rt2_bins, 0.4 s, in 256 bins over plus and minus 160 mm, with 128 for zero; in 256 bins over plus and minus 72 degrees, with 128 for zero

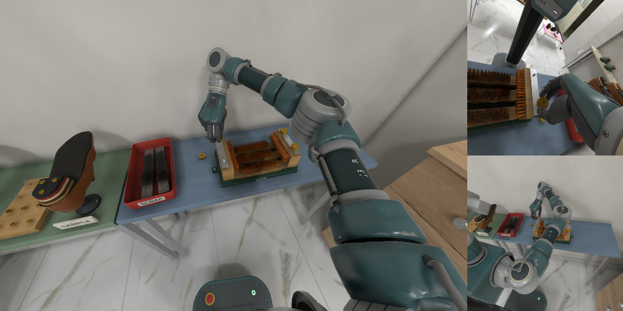R 553 -3 938, 0 0 -100, -91 41 0, 22, tips 15 29 124, 24 65 126, 6 66 125, -10 43 56, -22 42 51. Base. Camera 133 -10 1302, 66 -7 -75, -11 -99 0

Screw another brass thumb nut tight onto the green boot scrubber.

0 127 127 121 128 128 128 238 128 128 128 128 128 128 128 128 128 128 128 128 128 128 128 128 128 128
